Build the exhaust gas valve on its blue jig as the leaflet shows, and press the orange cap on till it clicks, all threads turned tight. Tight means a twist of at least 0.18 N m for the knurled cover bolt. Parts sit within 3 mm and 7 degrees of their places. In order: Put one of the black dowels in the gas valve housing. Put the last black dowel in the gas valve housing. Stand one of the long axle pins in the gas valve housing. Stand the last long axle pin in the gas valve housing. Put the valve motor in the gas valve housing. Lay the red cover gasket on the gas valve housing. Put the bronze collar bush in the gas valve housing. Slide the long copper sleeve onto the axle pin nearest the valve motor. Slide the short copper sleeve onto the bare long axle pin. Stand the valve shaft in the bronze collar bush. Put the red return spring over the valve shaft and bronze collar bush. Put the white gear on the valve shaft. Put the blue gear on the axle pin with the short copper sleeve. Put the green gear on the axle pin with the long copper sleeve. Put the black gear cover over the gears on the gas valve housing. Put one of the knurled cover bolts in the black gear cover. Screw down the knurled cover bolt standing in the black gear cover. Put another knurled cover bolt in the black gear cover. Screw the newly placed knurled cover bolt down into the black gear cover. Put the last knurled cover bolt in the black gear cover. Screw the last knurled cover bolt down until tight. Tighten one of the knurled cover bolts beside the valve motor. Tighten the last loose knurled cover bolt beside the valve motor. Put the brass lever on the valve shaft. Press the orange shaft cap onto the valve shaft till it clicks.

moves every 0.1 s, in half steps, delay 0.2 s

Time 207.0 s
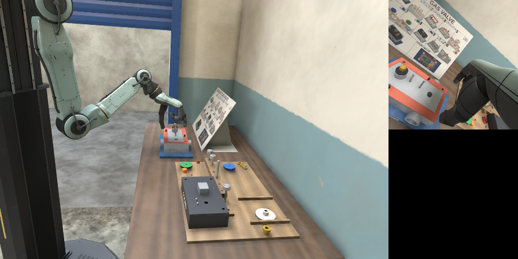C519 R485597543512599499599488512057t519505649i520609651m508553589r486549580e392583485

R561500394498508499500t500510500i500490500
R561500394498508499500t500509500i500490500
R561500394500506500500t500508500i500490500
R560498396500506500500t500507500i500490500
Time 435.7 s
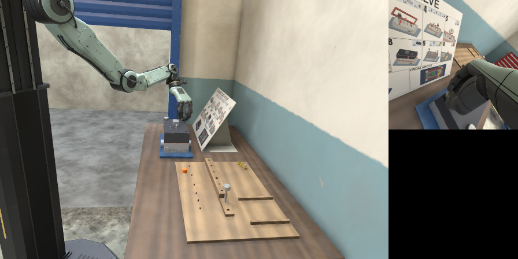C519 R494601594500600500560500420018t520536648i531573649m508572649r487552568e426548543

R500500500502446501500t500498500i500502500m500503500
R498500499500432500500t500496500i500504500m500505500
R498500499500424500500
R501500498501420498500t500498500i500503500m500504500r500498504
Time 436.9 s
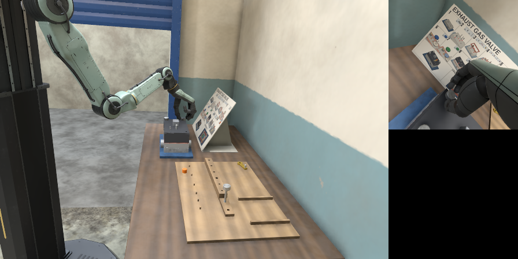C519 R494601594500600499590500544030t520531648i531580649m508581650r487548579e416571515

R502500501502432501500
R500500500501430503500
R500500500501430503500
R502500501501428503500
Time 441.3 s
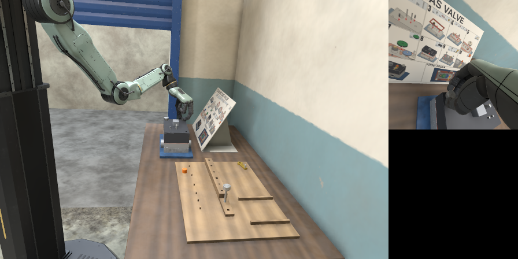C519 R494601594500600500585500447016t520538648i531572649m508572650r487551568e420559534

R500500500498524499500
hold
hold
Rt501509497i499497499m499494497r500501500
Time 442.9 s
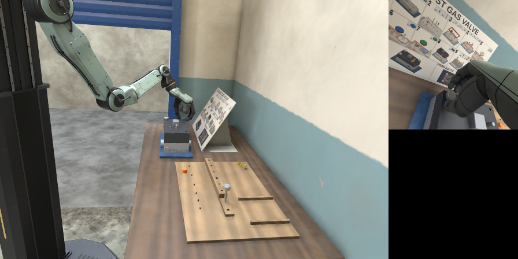C519 R494601594500600499600500492031t520531648i531580650m508582650r487549574e416567524

R501500498502430501500r500500502
R501500498502430501500
R502500501502430501500
R502500501502432501500
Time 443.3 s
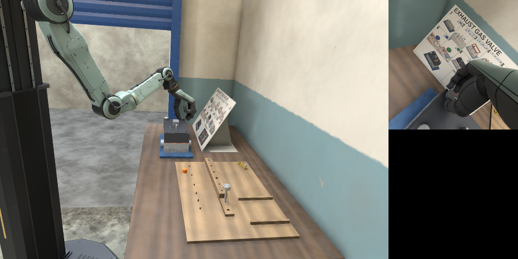C519 R494601594500600499589501546030t520531648i531581650m508581650r487548579e416571515

R502500501503432502500
R500500500503430504500
R501500498501428503500
R501500498501426503500
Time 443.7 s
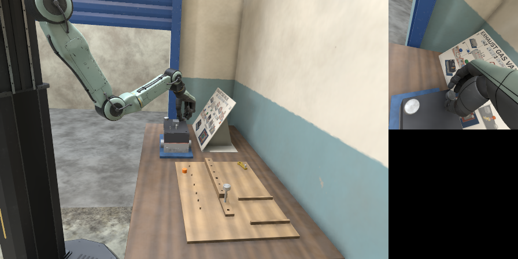C519 R494601594501600499554500584030t520531648i531581650m508581650r487549579e421571511

R500500500501424503500
R502498501501424503500
R502498501501426503500
R500498500501428503500
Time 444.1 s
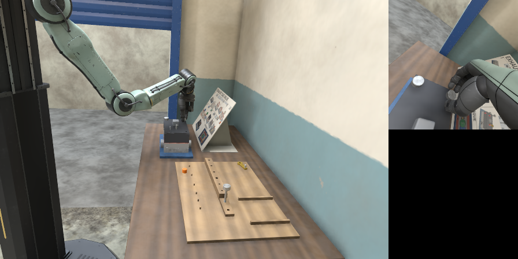C519 R494601594501600500500500600030t520531648i531581650m508581650r487549579e432565513

R499498497499432502500
R501498498499456502500
R500498500499484502500
hold
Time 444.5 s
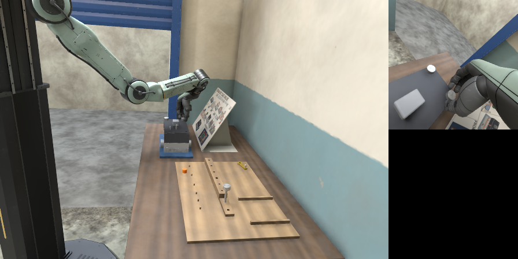C519 R494601594501600500448500585030t520531648i531581650m508581650r487549579e444553521

hold
Rm500499500
Rt500504500i500496500m500495500
Rm500495500
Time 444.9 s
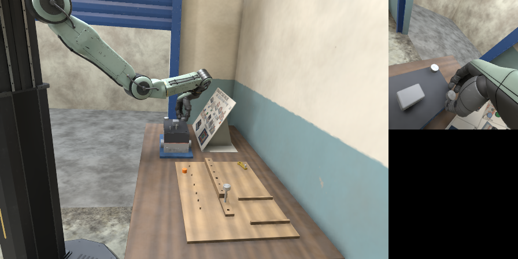C519 R494601594500600500442500581030t520531648i531581650m508581650r487549579e446550522

R500500500500502500500t500504500i500496500m500495500
Rt500504500i500496500m500495500
R500500500500502500500i500496500m500495500
R500500500500504500500t500498500i500495500m500499500
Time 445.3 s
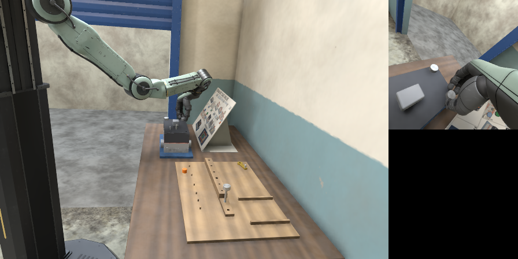C519 R494601594500600500443500582021t520535649i531576650m508575650r487549579e446550522

R500500500500510500500i500495500
R500500500500532500500t500505499i499499500m500497499
R501500498500556500500t501511498i499497499m500494498r500500498
R499500497500568500500t501515497i498495498m499493497r500500496
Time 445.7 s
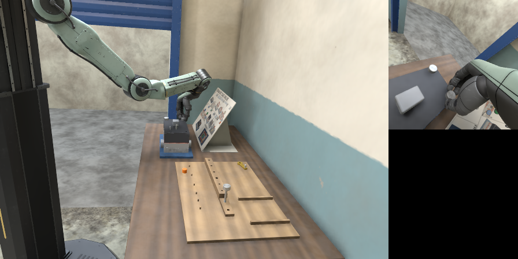C519 R494601594500600500449500586020t520534649i532572650m508573650r487549579e445551521

R498500499500572500500t502514496i499493497m499492497
R498500499501574498500t502515496i499492497m499491496r500500497
R497500501501574498500r500500497
R497500501501572498500i498492497r500500497
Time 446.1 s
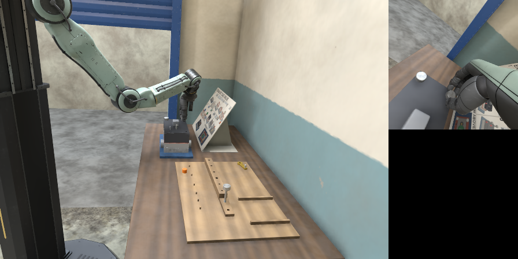C519 R494601594499600499498501600016t519538648i531573650m508572650r487549576e435562515

R499500502500570500500r500501497
R499498502498570499500t503515496r500501497
R499498502498570499500
R499500502499570497500r500501497
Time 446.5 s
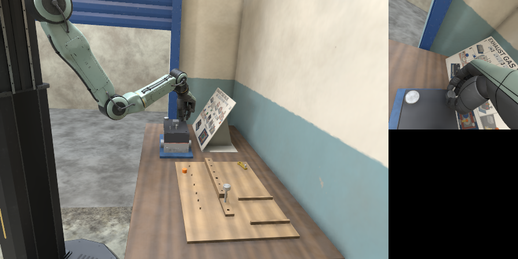C519 R494601594499600500550501587015t518538648i531572650m507571650r487549572e423570511

R500498500499570497500
R500498500499570497500
R499498502498570499500r500501499
R499498502500570500500
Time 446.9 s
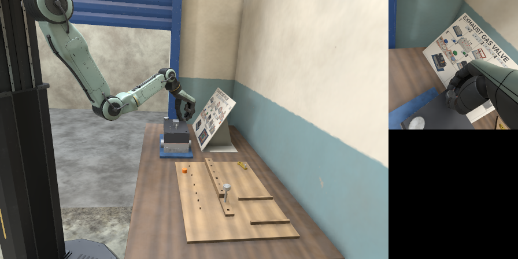C519 R494601594499600500587500549015t519538649i531572650m507571650r487551569e417572513

R499498502498572499500
R499498502498574499500
R499498502498578499500
R500498500498580499500
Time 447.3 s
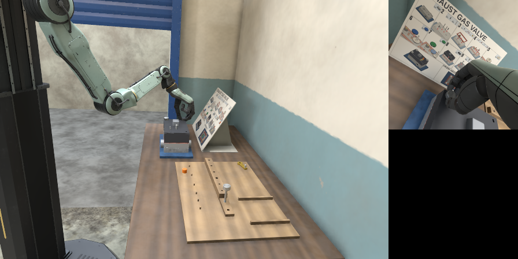C519 R494601594500600500600501496015t519538649i531572650m507571650r487551568e416569521

R500498500497578501500
R502498501497572501500
R500498500497568501500
R500498500500552500500
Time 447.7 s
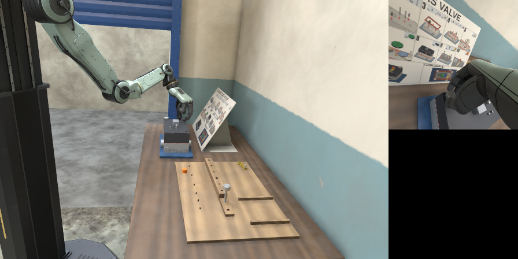C519 R494601594500600500581500442015t519537649i531572649m507571650r487551568e420559534

R500498500500526500500
hold
hold
Rt503513496i499494498m500493497
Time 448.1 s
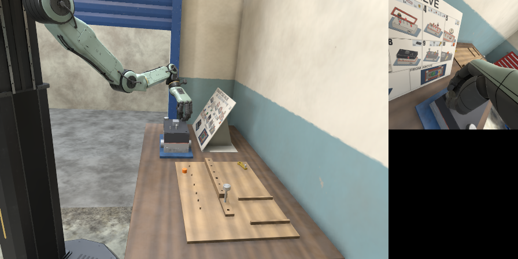C519 R494601594501600500559500420015t519538649i531572649m507571650r487551568e426549543

Rt502511497i499495499m500494498
R500496500
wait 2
R500496500500498500500t502508498i499496499m500496498
Rt501503499i500499499m500498499
R500498500500496500500t500499500i500501500m500501500
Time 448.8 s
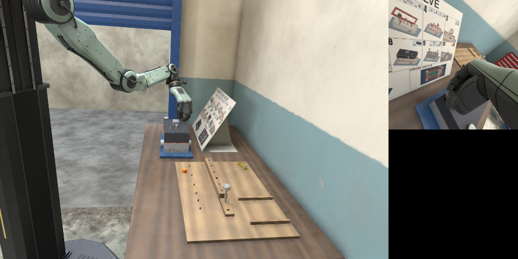C519 R494601594500600500560500420016t519537648i531573650m507572650r487551568e426548543

R500498500500488500500
R500498500500466500500t500499500i500501500m500501500
R500500500500444500500i500501500m500501500
R498502499500432500500t500497500i500503500m500503500
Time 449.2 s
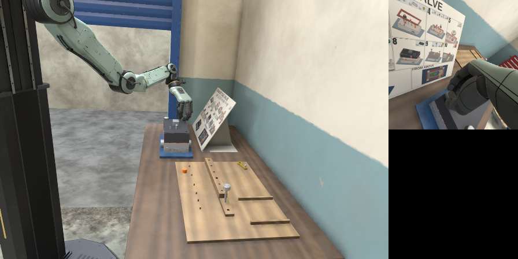C519 R494601594500600500566500425019t519536649i531574650m507573650r487551568e425550542

R499502497500426500500t500495500i500506500m500508499r500499503
R501500498500422500500m500508499r500498507
R500500500502420501500t500499500m501504500r500497508
R498502499502422501500r500499507
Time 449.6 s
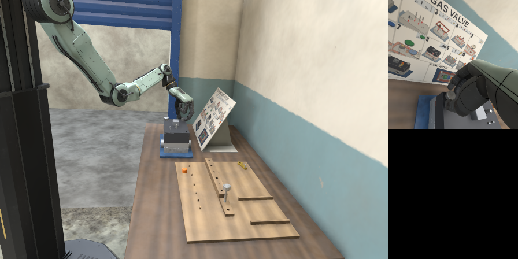C519 R494601594500600499595500469028t519532649i531579650m507579650r487551570e419562531

R499502497503426499500t501501500r500499505
R501500498503428499500r500500503
R501502498502430501500
R500502500502432501500
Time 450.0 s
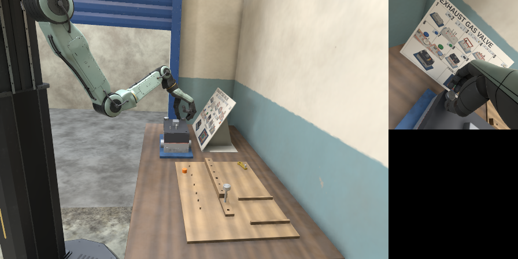C519 R494601594500600499596500527030t519532649i531580650m508581650r487548579e416570519

R500502500502432501500
R501500498502432501500
R501500498501432503500
R500500500501432503500
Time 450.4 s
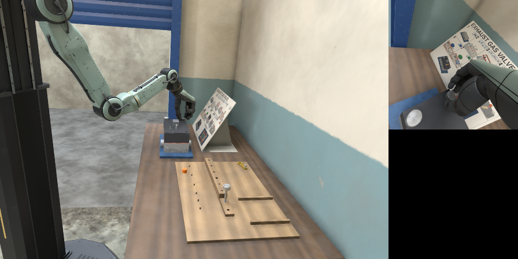C519 R494601594501600499570500572030t520532649i531580650m508581650r487548579e418572512

R502502501501430503500
R500502500501428503500
R500500500501426503500
R501500498501424503500
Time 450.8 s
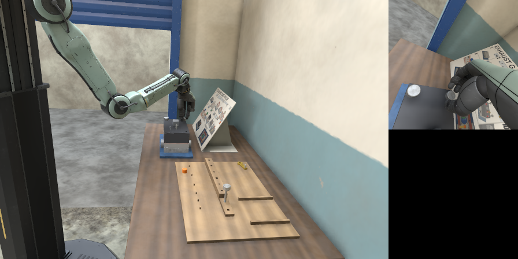C519 R494601594501600499524500597030t520532649i531580650m508581650r487548579e425569512

R501500498500424504500
R500498500498426503500
R500498500499432502500
R500498500501436503500
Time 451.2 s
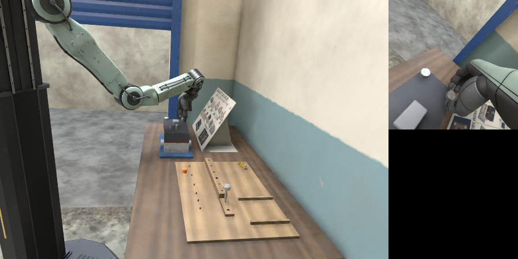C519 R494601594501600500467500594030t520532649i531580650m508581650r487548579e438560516

R499498497501446503500
R499496497499470502500
R498498499
hold
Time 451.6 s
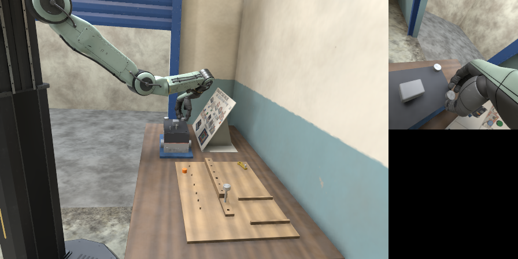C519 R494601594500600501430500572030t520532649i531580650m508581650r487548579e449546524

hold
Rt500502500i500497500m500497500
R502502501t500505500i500495500m500494500
R502502501500502500500i500495500m500494500
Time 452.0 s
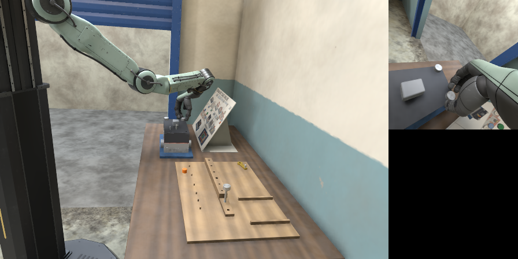C519 R494601594500600500430500571030t520532649i531580650m508581650r487548579e450544525

Rt500504500i500495500m500494500
R498498499500502500500t500499500i500495500m500494500
Ri500495500m500494500
R500500500500504500500t500502500i500499500m500498499
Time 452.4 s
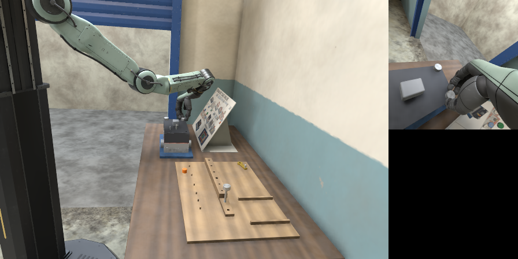C519 R494601594500600500430500572019t520536649i531574650m508574650r487548579e450544525

R501500498500508500500t501509498i499498499m500497498r500500499
R501500498500528500500t501516496i499495498m499495497r500500496
R501500498500552500500t502518494i498493497m499492496
R498500499501562498500t502517495r500500496
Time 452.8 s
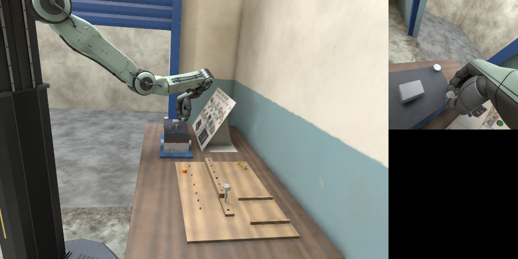C519 R494601594500600500435500576017t520536649i531572650m509572650r487549579e449546525

R498500499501566498500i498492498m500492497r500500497
R500500500500574500500r500500497
R500500500500578500500r500501497
R498500499500576500500
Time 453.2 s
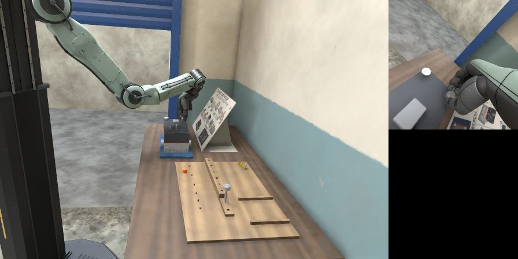C519 R494601594500600500477500597015t519537648i530572650m508572650r487549574e439559517

R497500501498572499500i499492497r500501497
R499500502498570499500
R497500501499568497500r500501497
R498500499499568497500
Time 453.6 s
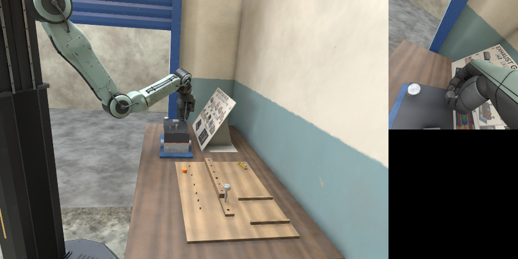C519 R494601594499600500534500594015t519537648i531571650m508572650r487550570e427568512

R500500500498568499500
R499500502498568499500r500501499
R499500502498568499500
R499500502498568499500
